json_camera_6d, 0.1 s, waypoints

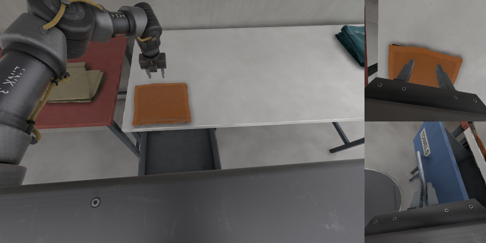R 17 327 673, -64 -22 73, -3 -95 -32, 12. L -126 -227 738, -1 34 94, 100 -5 3, 55. Base. Camera 1447, 0 -47 -88
{"right": {"position": [0.017, 0.327, 0.673], "rotation": [-0.767, 0.229, -0.599, -0.034, -0.947, -0.319], "gripper": 0.012}, "left": {"position": [-0.126, -0.227, 0.738], "rotation": [-0.053, -0.938, 0.342, 0.999, -0.047, 0.025], "gripper": 0.055}, "base": [0.000, 0.000, 0.000]}

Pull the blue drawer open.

{"right": {"position": [0.018, 0.342, 0.665], "rotation": [-0.768, 0.227, -0.599, -0.042, -0.951, -0.307], "gripper": 0.000}, "left": {"position": [-0.126, -0.226, 0.737], "rotation": [-0.053, -0.939, 0.341, 0.999, -0.047, 0.025], "gripper": 0.055}, "base": [-0.001, 0.000, 0.000]}
